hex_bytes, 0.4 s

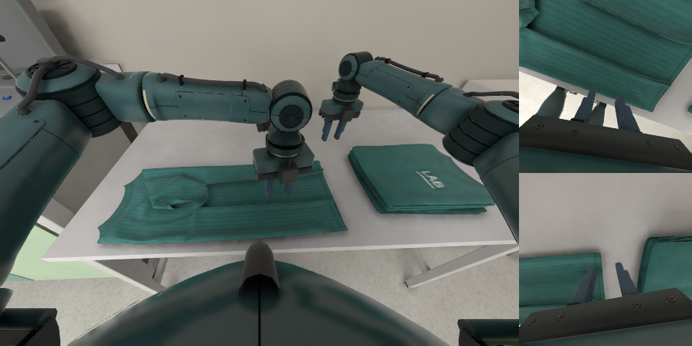R 243 338 504, 0 100 0, 98 0 21, 36. L 46 329 259, 0 100 0, 98 0 22, 36. Base. Head 0 46. Camera 463, 0 72 70, 100 0 0

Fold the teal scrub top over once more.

7D479E8917FD801871ABE788A0383F7F57F4863ACE800800800800800
